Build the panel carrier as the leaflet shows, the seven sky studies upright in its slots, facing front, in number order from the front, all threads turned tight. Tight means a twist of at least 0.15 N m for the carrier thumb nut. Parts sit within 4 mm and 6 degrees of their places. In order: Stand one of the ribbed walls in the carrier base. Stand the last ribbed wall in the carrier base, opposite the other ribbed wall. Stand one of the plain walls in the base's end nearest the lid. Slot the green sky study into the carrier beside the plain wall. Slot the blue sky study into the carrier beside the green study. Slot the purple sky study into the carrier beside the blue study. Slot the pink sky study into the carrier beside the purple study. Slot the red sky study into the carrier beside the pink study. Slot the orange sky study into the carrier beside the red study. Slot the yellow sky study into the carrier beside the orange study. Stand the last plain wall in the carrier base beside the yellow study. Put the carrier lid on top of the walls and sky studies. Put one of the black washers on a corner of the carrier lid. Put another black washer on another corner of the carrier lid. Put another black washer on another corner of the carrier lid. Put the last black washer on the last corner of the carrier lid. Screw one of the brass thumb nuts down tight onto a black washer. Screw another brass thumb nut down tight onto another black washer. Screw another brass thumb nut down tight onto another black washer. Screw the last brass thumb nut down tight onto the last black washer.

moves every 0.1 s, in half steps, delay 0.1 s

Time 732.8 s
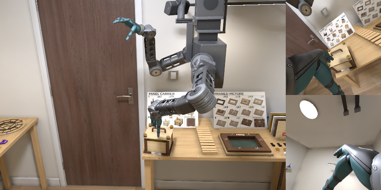C521 R470542630439533428453412500096t515488623i521606624m504606625r487607622e520624715 L518690591500600500503500400096t515512623i524394624m506394625r490460566e561604500

hold
hold
hold
hold
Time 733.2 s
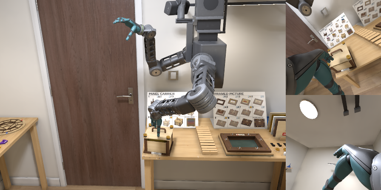C521 R470542630439533428453412500096t515488623i521606624m504606625r487607622e520624715 L519690591500600500503500400096t515512623i524394624m506394625r490460566e561604500

hold
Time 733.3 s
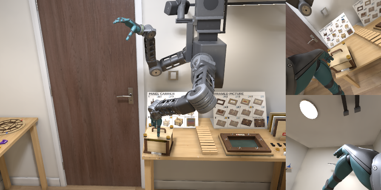C521 R470542630439533428453412500096t515488623i521606624m504606625r487607622e520624715 L519690591500600500503500400096t515512623i524394624m506394625r490460566e561604500

hold
hold
hold
hold
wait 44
done
